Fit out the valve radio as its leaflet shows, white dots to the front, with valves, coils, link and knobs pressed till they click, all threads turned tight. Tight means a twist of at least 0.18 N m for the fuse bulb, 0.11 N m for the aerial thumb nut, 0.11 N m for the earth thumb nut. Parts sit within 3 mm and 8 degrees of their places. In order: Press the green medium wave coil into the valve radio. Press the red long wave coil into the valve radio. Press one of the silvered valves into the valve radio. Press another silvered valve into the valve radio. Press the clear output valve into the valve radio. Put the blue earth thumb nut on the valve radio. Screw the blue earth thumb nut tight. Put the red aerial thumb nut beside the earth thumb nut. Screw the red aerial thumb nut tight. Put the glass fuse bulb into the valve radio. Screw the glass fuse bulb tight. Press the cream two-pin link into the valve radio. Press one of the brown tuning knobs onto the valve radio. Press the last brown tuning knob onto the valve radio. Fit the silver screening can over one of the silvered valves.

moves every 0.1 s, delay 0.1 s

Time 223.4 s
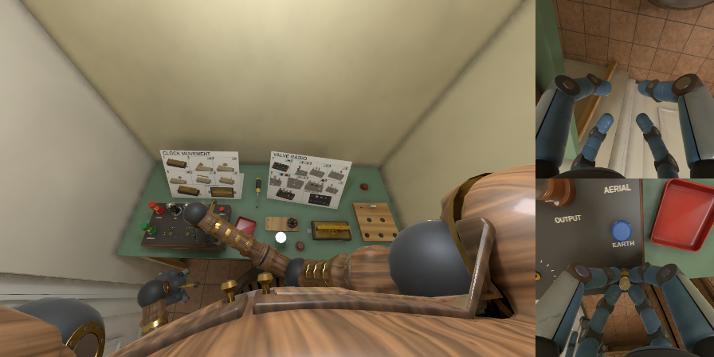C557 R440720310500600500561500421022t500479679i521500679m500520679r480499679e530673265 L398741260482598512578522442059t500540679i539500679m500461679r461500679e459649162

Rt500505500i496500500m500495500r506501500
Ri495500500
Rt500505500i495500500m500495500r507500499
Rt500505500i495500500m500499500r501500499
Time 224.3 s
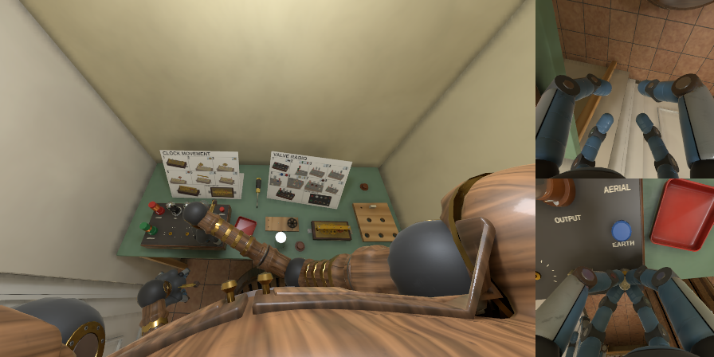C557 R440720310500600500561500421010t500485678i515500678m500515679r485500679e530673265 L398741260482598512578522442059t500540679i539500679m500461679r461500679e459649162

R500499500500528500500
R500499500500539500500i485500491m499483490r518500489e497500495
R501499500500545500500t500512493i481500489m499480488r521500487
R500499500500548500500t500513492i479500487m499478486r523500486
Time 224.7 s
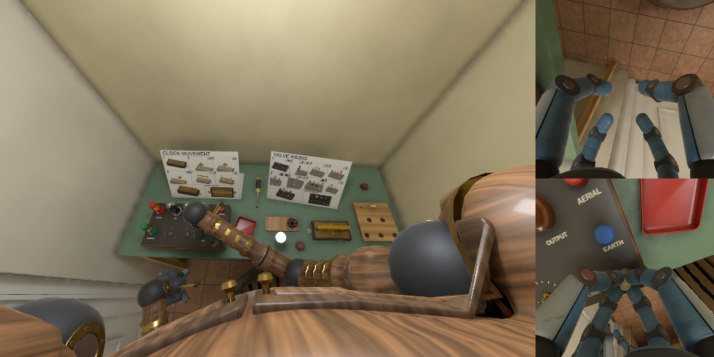C557 R439720310500600499527499404010t500486678i515500678m501515679r485500679e530673264 L398741260482598512578522442059t500540679i539500679m500461679r461500679e459649162

R500499500500548500500
R500499500501548500500
R500499500501548500500i479501487
R500499500500548500500e496499494
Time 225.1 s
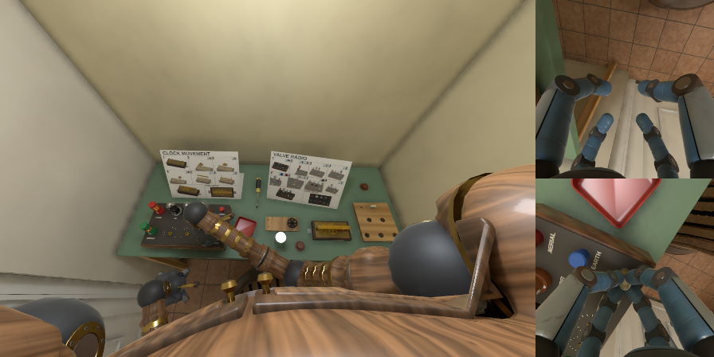C557 R439720310500600500455500411009t500486678i515500678m501515678r486500679e529673263 L398740260482598512578522442059t500540679i539500679m500461679r461500679e459649162

R500499500500548500500
R500499500500548500500
R500499500500548500500
R500499500500548500500
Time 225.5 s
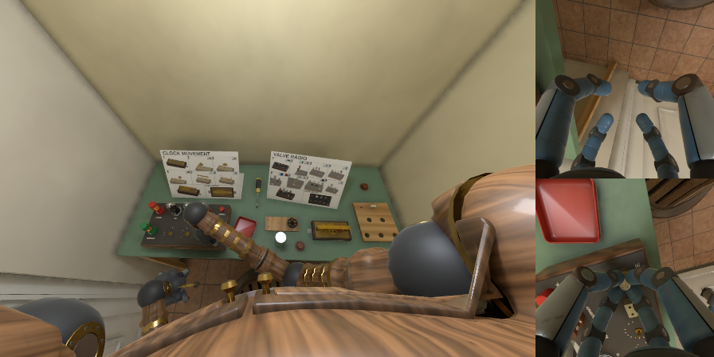C557 R440720310500600500407500464009t500486678i515500678m501515678r486500679e528673261 L398741260482598512578522442059t500540679i539500679m500461679r461500679e459649162

R500499500500547500500
R500499500500547500500e496499493
R500499500500548500500m498479487
R500499500500548500500
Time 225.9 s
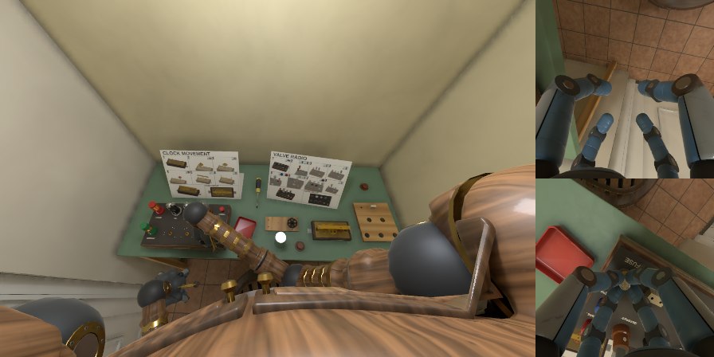C557 R440720310500600499407500536009t500485678i515500678m501515678r486500679e527672259 L398741260482598512578522442059t500540679i539500679m500461679r461500679e459649162

R500499500501548500500
R500499500501548500500
R500499500500548501500e495498492
R500499500500548501500
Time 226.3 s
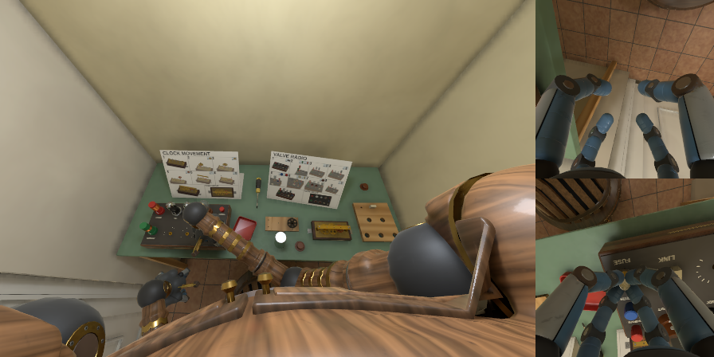C557 R440720310501600500455500589009t500485678i515500678m501515678r486500679e526672257 L398741260482598512578522442059t500540679i539500679m500461679r461500679e459649162

R500499500500548500500
R500499500500549500500
R500499500500550500500
R500499500500550500500e493497489
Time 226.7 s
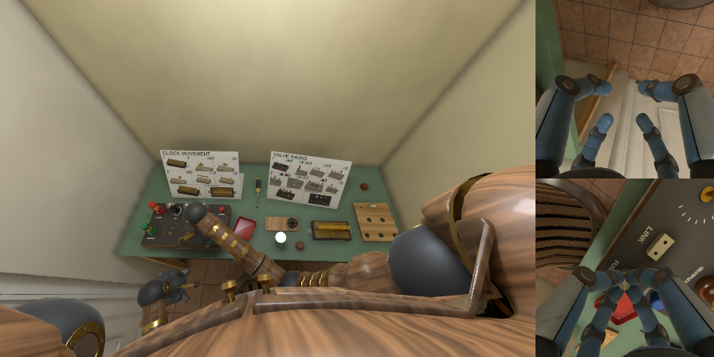C557 R440721310500600499527501596009t500485678i514500678m500515678r485500679e524671254 L398741260482598512578522442059t500540679i539500679m500461679r461500679e459649162

R500499500501550500500
R500499500501550500500
R500499500500547500500
R500499500500529500500
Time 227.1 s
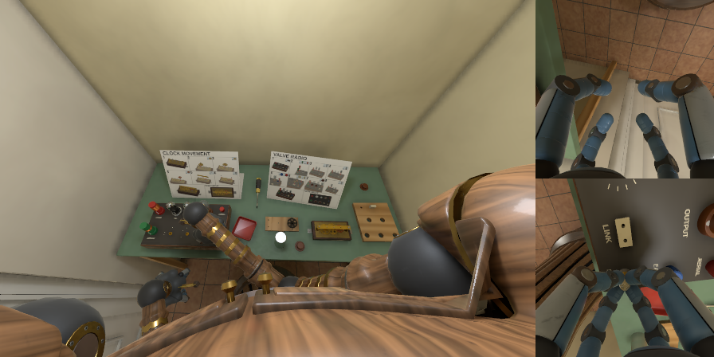C557 R440721310500600500587500550009t500486678i514500678m500515678r485500679e522670250 L398741260482598512578522442059t500540679i539500679m500461679r461500679e459649162

hold
hold
hold
Rt500507496i489501494m499489494r512500494
Rt500501500i499500500m500499500r501500500
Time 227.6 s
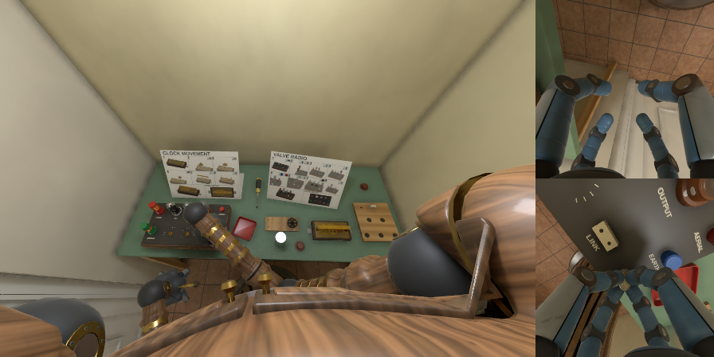C557 R440721310500600499597500526009t500486678i514500678m500515678r485500679e520670248 L398741260482598512578522442059t500540679i539500679m500461679r461500679e459649162

Rt500499500i501500500m500501500r499500500
R501499500t500498500i502500500m500501500r499500500
Rt500498499i502500499m500501499r498500499
Rt500497499i502500499m500502499r498500499
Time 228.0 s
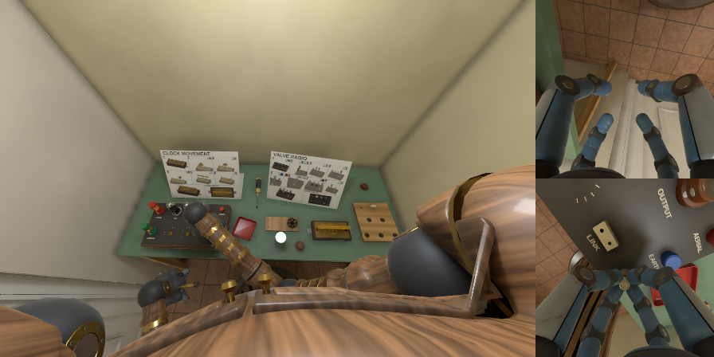C557 R439720310500600500596500526014t500483678i517500679m500517679r483500680e520670248 L398741260482598512578522442059t500540679i539500679m500461679r461500679e459649162

Ri502500500m500503499r497500499
Rt500499500
R501499500500489500500t500499501i502500501r497500500
R501499500500468500500t500499501m500501501e504502505
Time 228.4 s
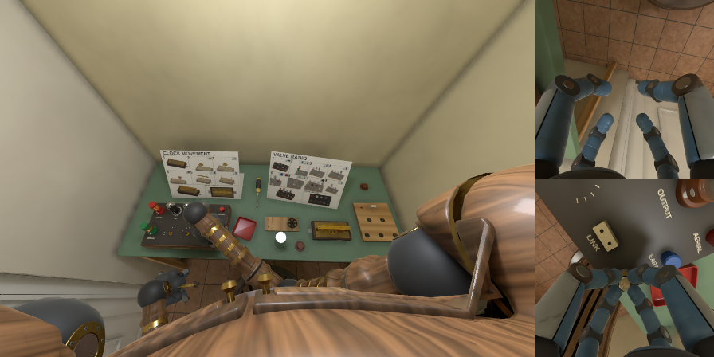C557 R439720310500600500596500529019t500481678i518500678m500520678r480500679e521670248 L398741260482598512578522442059t500540679i539500679m500461679r461500679e459649162

R501500500500453501500r499500500
R501500500500449501500t500499500i501500500
R501500499500450500500i501500500
R502500499500450500500
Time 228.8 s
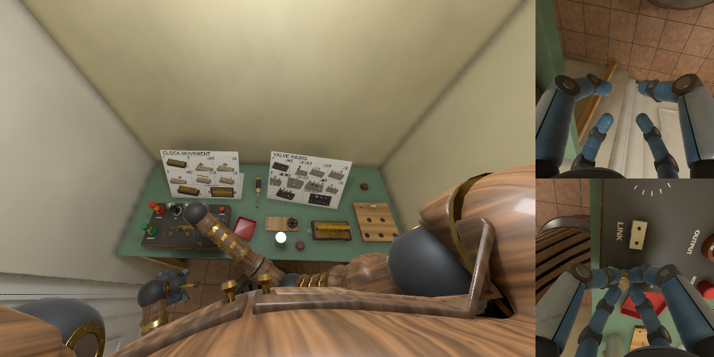C557 R439720310500600500555500583021t500480678i520500679m500521679r479500679e523671252 L398741260482598512578522442059t500540679i539500679m500461679r461500679e459649162

R501499499500450500500e503501505
R501499500500451500500t500500501
R500499500499452501500
R501500500499452500500
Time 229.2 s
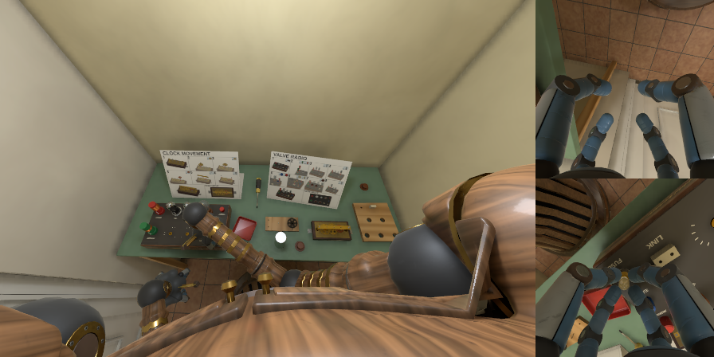C557 R439720310500600500483500598021t500479679i520500679m500521679r479500679e525672255 L398741260482598512578522442059t500540679i539500679m500461679r461500679e459649162

R501500500500452500500
R501499500500452501500
R501499499500452501500e502501502
R501500499500452500500
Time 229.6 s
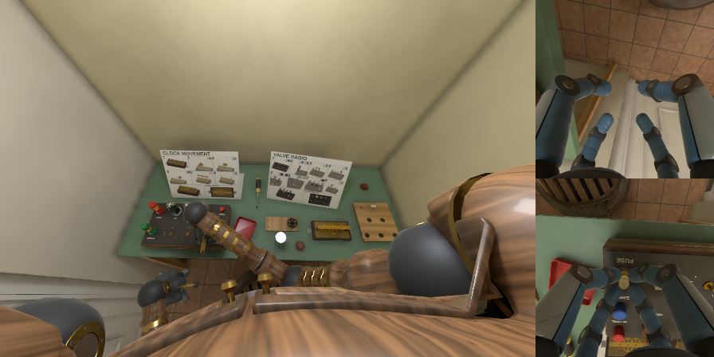C557 R439720310500600500421500561021t500480679i520500679m500521679r479500679e527672259 L398741260482598512578522442059t500540679i539500679m500461679r461500679e459649162

R501500499500452500500
R502499500500453500500
R501499500500452500500
R501499500500452500500
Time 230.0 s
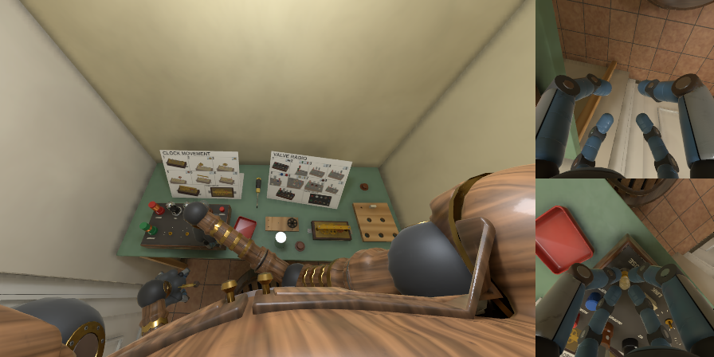C557 R440720310500600500400500492021t500480679i520500679m500521679r479500679e528673260 L398741260482598512578522442059t500540679i539500679m500461679r461500679e459649162

R501500499500452501500
R501500499500452501500e501500501
R501499499500452500500
R500499499500452500500
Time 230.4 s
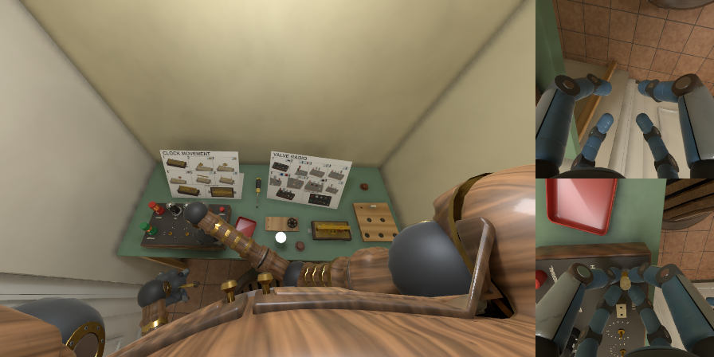C557 R440721310500600499432499427021t500480679i520500679m500521679r479500679e529673262 L398741260482598512578522442059t500540679i539500679m500461679r461500679e459649162

R501499500500453500500
R501499500500453501500
R501499500500452501500
R501500499500452501500
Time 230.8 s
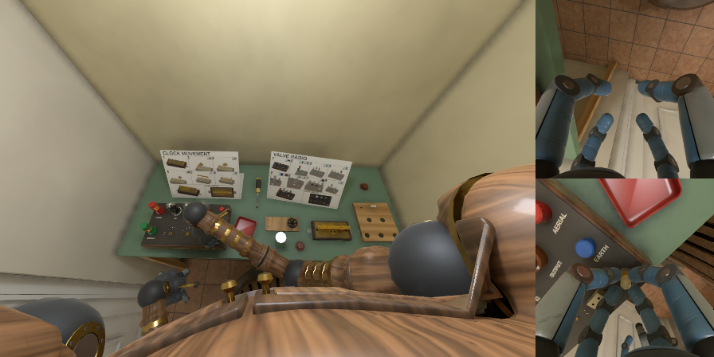C557 R439720310500600499498499400021t500480679i520500679m500521679r479500679e529673263 L398741260482598512578522442059t500540679i539500679m500461679r461500679e459649162

R501500499500452500500
R502500499501458500500e500500499
R502499500501477501500
R501499499500493501500
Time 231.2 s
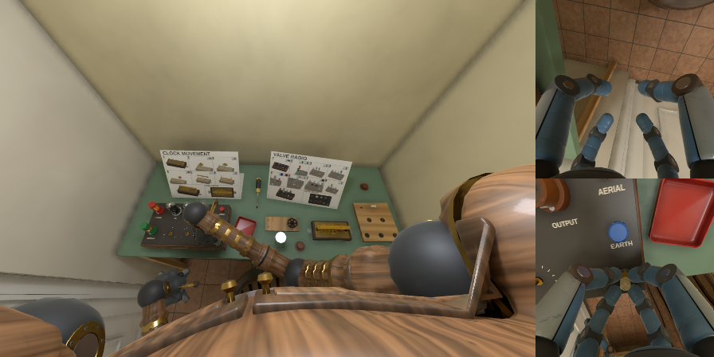C557 R439721310500600500560500420021t500480679i520500679m500521679r479500679e530673264 L398741260482598512578522442059t500540679i539500679m500461679r461500679e459649162

hold
hold
Rt500505500i497500500m500496500r504500500
Rt500506500i496500500m500495500r505500500
Rt500506500i496500501m500494500r505500500
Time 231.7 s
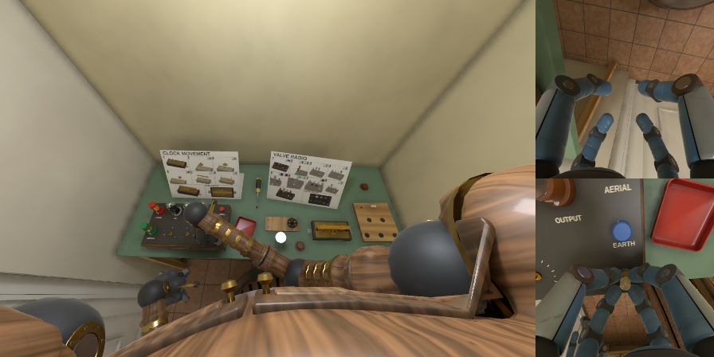C557 R439720310500600500561500421018t500482679i519500679m500519679r480500679e530673264 L398741260482598512578522442059t500540679i539500679m500461679r461500679e459649162

Rt500506500i495500500m500494500r506500500
Rt500501499i495500500m500499499r506500500
Rt500504498i497500498m500495497r503500498
Rt500509494i489500493m500486492r511500493
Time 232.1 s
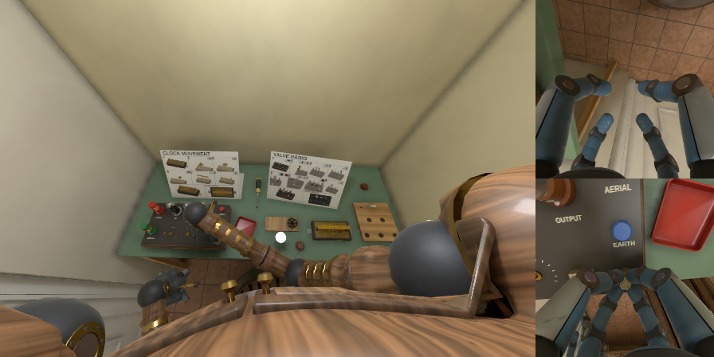C557 R439720310500600500561500421013t500485680i516500680m500517680r484500680e530673264 L398741260482598512578522442059t500540679i539500679m500461679r461500679e459649162

Rt500515492i481500488m500478488r518500488
R501500499500504500500t500517490i478500486m500475485r522500486
R501500499500516500500
R501500499500529500500
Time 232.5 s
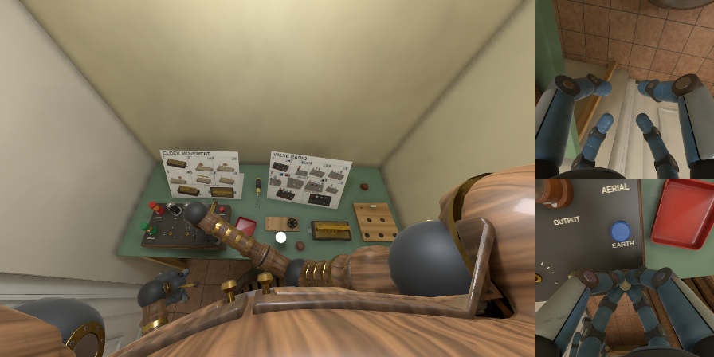C557 R439721310500600500556500417009t500487679i515500678m500516679r485500679e530673264 L398741260482598512578522442059t500540679i539500679m500461679r461500679e459649162

R501499499500540500500
R501499499500546500500
R501500499500548500500
R501500499500548500500
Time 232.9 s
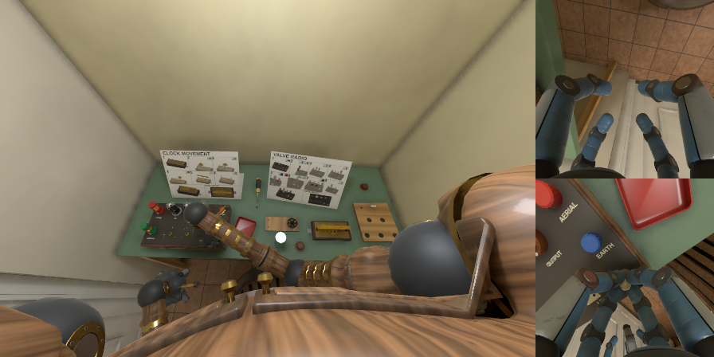C557 R440721310500600500498500400009t500487679i515500678m500516679r486500678e530673263 L398741260482598512578522442059t500540679i539500679m500461679r461500679e459649162

R501499499500548500500e495499495
R500499499500548500500
R500500499500548500500
R500499499500548500500
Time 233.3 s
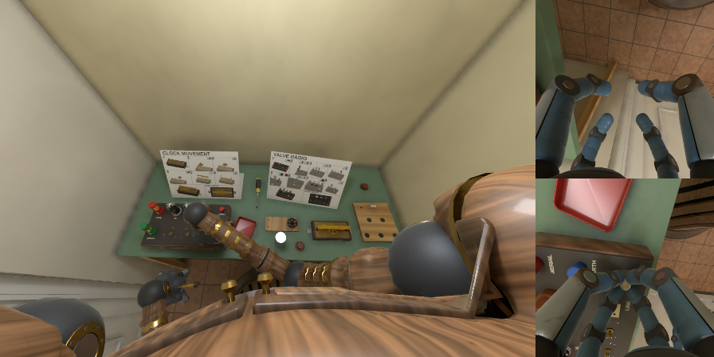C557 R440721310500600500431500428009t500486679i515500678m500515679r486500678e529673262 L398741260482598512578522442059t500540679i539500679m500461679r461500679e459649162

R500499500500547500500
R500500500500547500500
R500499500500548500500e495499494
R500499500500548500500
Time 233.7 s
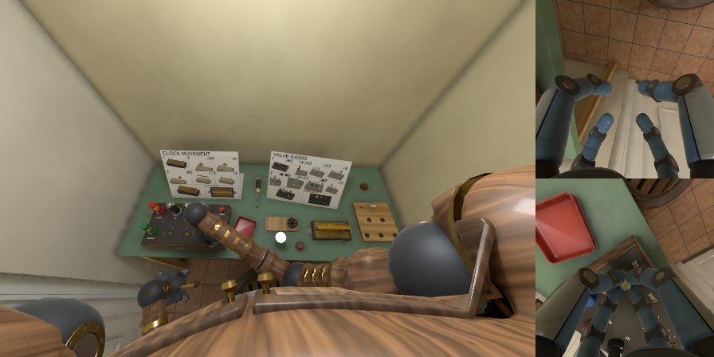C557 R440721310500600500400500492009t500486679i515500678m500515679r486500678e528673261 L398741260482598512578522442059t500540679i539500679m500461679r461500679e459649162

R500499500500548500500
R500499500500548501500
R500499500500548501500
R500499500500548500500e495498494
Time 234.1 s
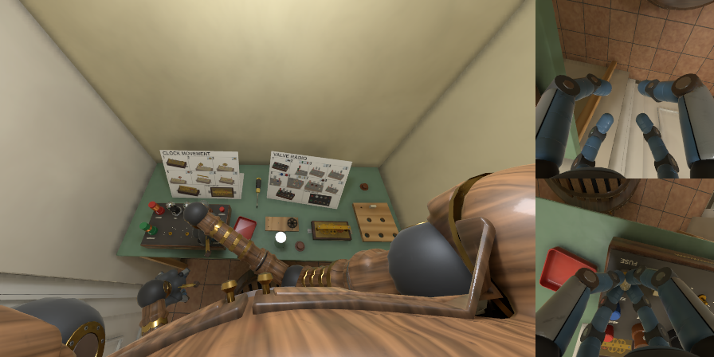C557 R440721310500600500421500562009t500486679i515500678m500515679r485500678e527672259 L398741260482598512578522442059t500540679i539500679m500461679r461500679e459649162

R500499501500548500500
R500499501500548500500
R500499501500548500500
R500499501501548500500e494498492
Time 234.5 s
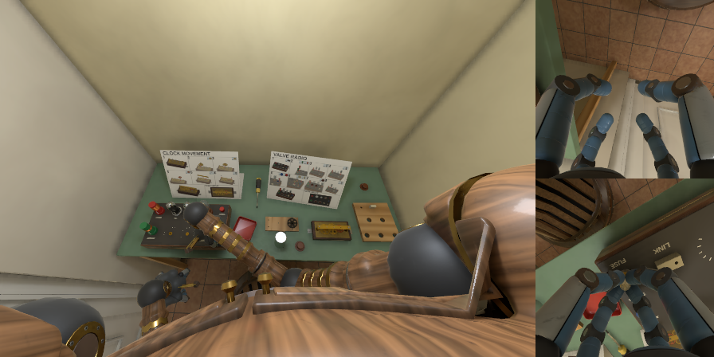C557 R440721310500600499483501599009t500486679i515500678m500515679r485500679e526672257 L398741260482598512578522442059t500540679i539500679m500461679r461500679e459649162

R500499501501549500500
R500499501500550500500
R501499501500550500500
R501499501501550500500e494497489
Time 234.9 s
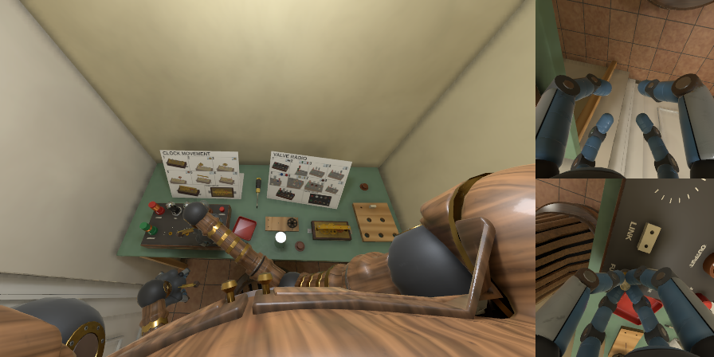C557 R439721310500600499555500583009t500486679i515500678m500515679r485500679e524671254 L398741260482598512578522442059t500540679i539500679m500461679r461500679e459649162

R501499501501551500500
R501499501501546500500
R501499501500527500500
hold
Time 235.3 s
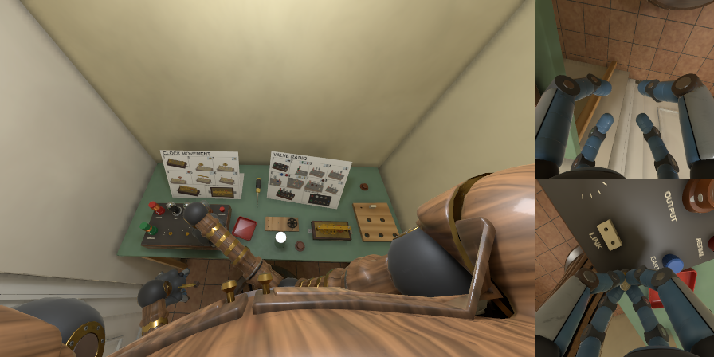C557 R440721310500600500596500528009t500487679i515500678m500515679r485500679e521670249 L398741260482598512578522442059t500540679i539500679m500461679r461500679e459649162

hold
Rt500515491i481500489m500478487r520501487
Rt500507496i491500495m500489494r510501494
Rt500499500i501500500m501500500r500500501
Rm500501500r499500500
R501500500t500499500i502500500m500501500r499500500
Rt500499500m500502500r498500499
Rt500497499i503500499m500503499r497500499
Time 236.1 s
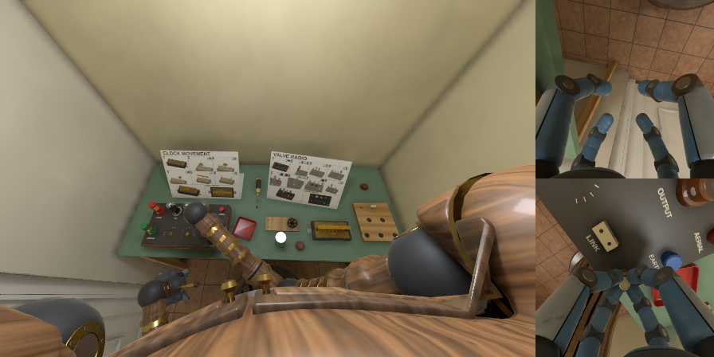C557 R439721310500600499597500526014t500484680i517500679m500518680r483500679e521670249 L398741260482598512578522442059t500540679i539500679m500461679r461500679e459649162

Rt500494499i505500500m500505499r495500499
Rt500495499i503500500m500503499r496500500
Rt500498500i502500501r498500501
hold
